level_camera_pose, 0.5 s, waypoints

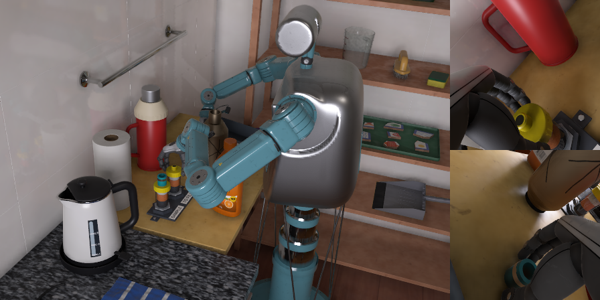R -15 1027 1855, 0 100 0, -5 0 -100, 44, tips 15 17 125, 21 76 125, 4 76 126. L -128 937 1547, 3 100 4, 85 0 -53, 56, tips 15 -12 124, 21 -83 126, 4 -82 125. Base. Camera 1849, 3 48 88, 100 -5 0
R496757714500600500495500400044t500500500i500500500m500500500 L468734637503600504585500447056t500500500i500500500m500500500 B500500500

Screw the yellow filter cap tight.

R496757714500600500494500400044 L468734637503600504585500447038t500496500i500505500m500504500
